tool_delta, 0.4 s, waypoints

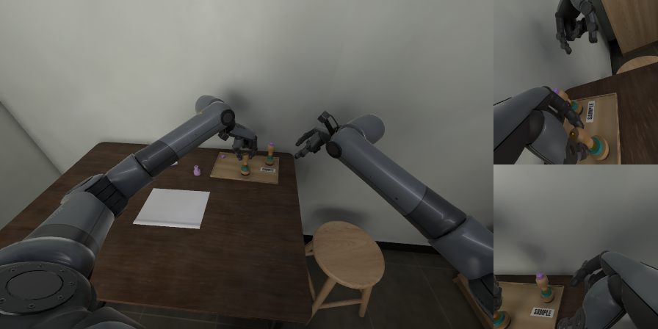R 180 410 541, -61 78 14, 32 8 94, 31, tips 17 13 124, 26 79 125, 6 44 75, -13 40 67. L -5 459 571, -1 100 -1, -90 -1 -43, 9, tips 16 -28 123, 25 -63 125, 6 -45 63, -14 -43 56. Base. Head 21 41. Camera 552, 0 66 75, 100 0 0

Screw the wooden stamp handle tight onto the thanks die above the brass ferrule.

R500500500500500500501t500500500i500500500m500500500r500500499 L502499500501501398491t508469488i498529487m500501501r500500500 B500500499 E501500
